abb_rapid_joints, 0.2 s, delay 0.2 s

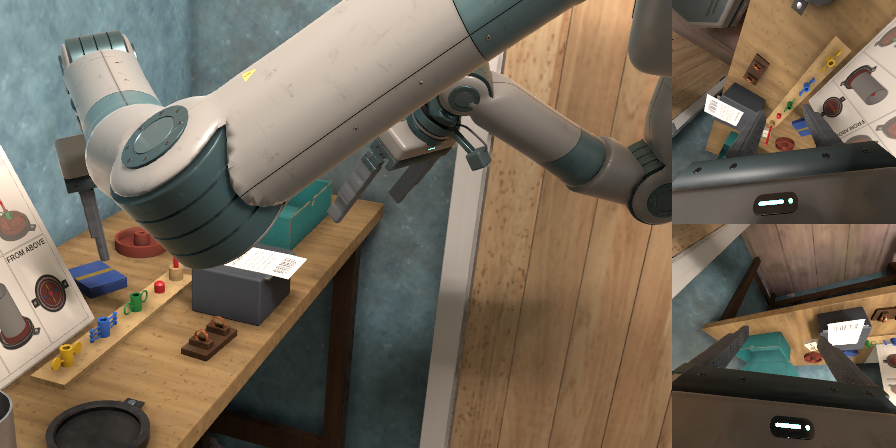R joints 5 12 -37 124 -14 -98 47, 504 -132 150, 55 -12 -83, 21 98 0, 128. L joints 40 34 -47 87 60 -77 1, 662 200 152, 17 -33 -93, 58 80 -18, 70. Torso joints 931. Base. Camera -37 882 575, 47 -80 -37, -85 -53 6
T_ROB_R: MoveAbsJ [4.9,12.0,-36.7,123.6,-13.8,-97.9,46.7], vmax, fine, tool0;
T_ROB_R: g_MoveTo 128.0;
T_ROB_L: MoveAbsJ [40.3,33.8,-46.5,87.3,59.8,-76.8,0.6], vmax, fine, tool0;
T_ROB_L: g_MoveTo 69.7;
Set_torso [930.8];
Set_base [0.0,0.0,0.0];

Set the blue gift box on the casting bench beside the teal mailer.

T_ROB_R: MoveAbsJ [5.1,11.9,-36.5,123.1,-13.5,-97.6,46.7], vmax, fine, tool0;
T_ROB_L: MoveAbsJ [40.6,33.5,-46.6,86.5,59.9,-76.8,0.3], vmax, fine, tool0;
Set_base [51.0,-8.8,-4.6];
